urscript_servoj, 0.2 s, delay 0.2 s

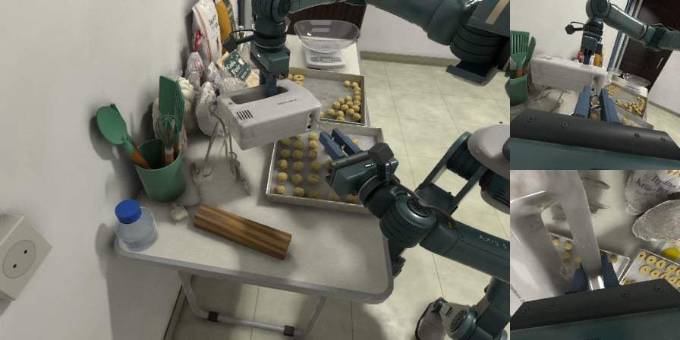R joints 79 101 -76 103 94 -93 24, 312 -542 915, 1 1 -100, -36 -93 -1, 23. L joints 51 -15 -64 63 -58 47 -78, 354 -326 945, -35 -94 0, -94 35 1, 18. Torso joints 318. Camera 771 -107 1323, -48 -49 -73, -73 69 1
servoj([1.3831, 1.7682, -1.3215, 1.8059, 1.6319, -1.6159, 0.4119]) # right
rq_move(202) # right
servoj([0.8923, -0.2550, -1.1220, 1.0983, -1.0200, 0.8147, -1.3568]) # left
rq_move(213) # left
set_torso([0.318])

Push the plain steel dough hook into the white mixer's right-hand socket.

servoj([1.3881, 1.7704, -1.3164, 1.8146, 1.6480, -1.6113, 0.4225]) # right
rq_move(255) # right
servoj([0.8976, -0.2330, -1.1191, 1.1169, -1.0166, 0.8288, -1.3485]) # left
rq_move(255) # left
